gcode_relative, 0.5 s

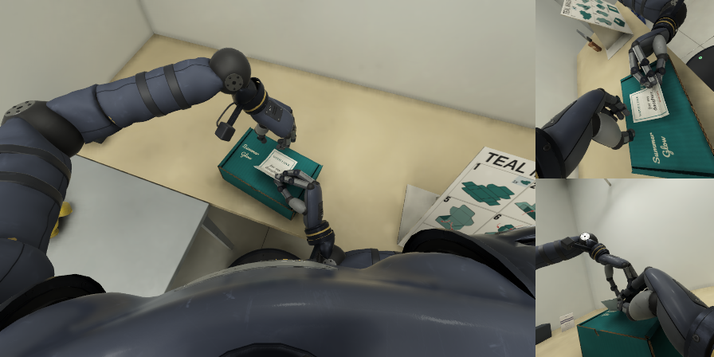R 332 -65 122, 72 69 -13, 58 -47 67, 0, tips 15 39 124, 21 51 126, 4 50 124, -13 47 122, -28 49 110. L 434 -58 134, 18 8 -98, 33 93 14, 26, tips 15 -26 124, 21 -67 125, 4 -67 125, -12 -68 122, -27 -70 109. Base. Head -7 65. Camera 110 -8 615, 42 -5 -91, -12 -99 0

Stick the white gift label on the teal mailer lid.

T1 G91 G1 X-0.1 Y-0.2 Z0.7
T1 M100 (thumb) 0.1 -14.2 3.6
T1 M100 (index) 0.9 12.3 3.2
T1 M100 (middle) -0.1 4.3 0.4
T1 M100 (ring) -0.7 4.7 1.3
T1 M100 (little) -0.1 3.6 0.0
T2 G91 G1 X-12.9 Y-15.7 Z-20.3 A0.0 B0.0 C0.0 S26.1
